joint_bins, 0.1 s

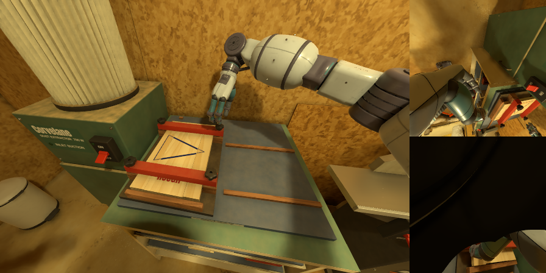R joints 128 29 -85 76 127 -100 -93, 753 -73 951, 0 0 -100, -81 58 0, 47, tips 21 24 153, 30 92 154, 6 92 155. L joints 109 140 -97 130 147 -60 83, 297 474 912, 51 -86 0, 0 0 100, 45, tips 21 -25 153, 30 -90 154, 6 -90 155. Torso joints 296. Base. Head 0 40. Camera 258 0 1255, 77 0 -64, 0 -100 0

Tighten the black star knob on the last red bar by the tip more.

128 128 128 128 128 128 128 101 128 128 128 128 128 128 128 128 128 128 128 128 128 128 128 128 97 128 128 128 128 128 128 128 128 128 128 128 128 128 128 128
